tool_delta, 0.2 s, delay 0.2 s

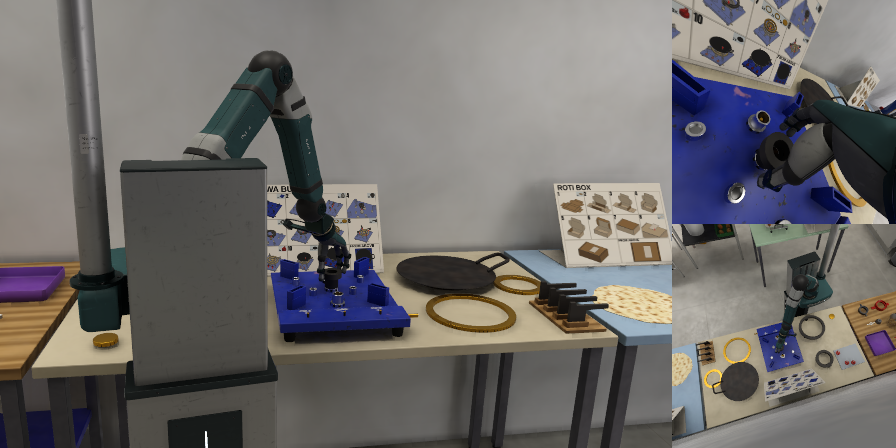R 4 551 1535, 0 100 0, 61 0 79, 74, tips 16 2 125, 24 91 126, 7 91 126. Base. Camera 1464, 1 26 97, 100 -3 0

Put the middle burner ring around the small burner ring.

R542485448500500490499t500501500i500500500m500500500 B500500500
